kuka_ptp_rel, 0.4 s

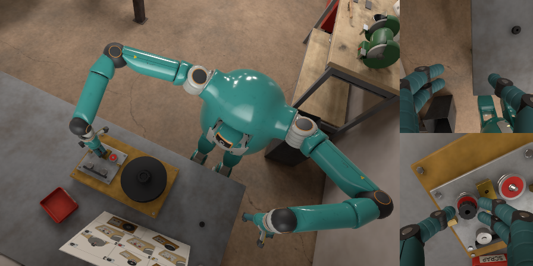R joints 87 94 -95 90 105 -68 -61, 435 -508 100, -1 0 -100, 31 95 0, 31, tips 0 -24 145, 12 24 147, -12 24 147. L joints 106 80 -85 117 -75 82 -34, 413 243 215, 1 0 -100, -3 -100 0, 62, tips 0 40 146, 12 -39 146, -12 -39 147. Torso joints 470. Base. Camera 612 -41 1103, -44 -9 -89, -46 88 14

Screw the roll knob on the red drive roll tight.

R: PTP_REL {A1 0.24, A2 0.02, A3 -0.09, A4 0.05, A5 0.10, A6 0.18, A7 -47.61}
R: GRIP(31.4)
L: PTP_REL {A1 0.11, A2 0.07, A3 0.06, A4 0.07, A5 0.03, A6 0.06, A7 0.04}
L: GRIP(62.1)
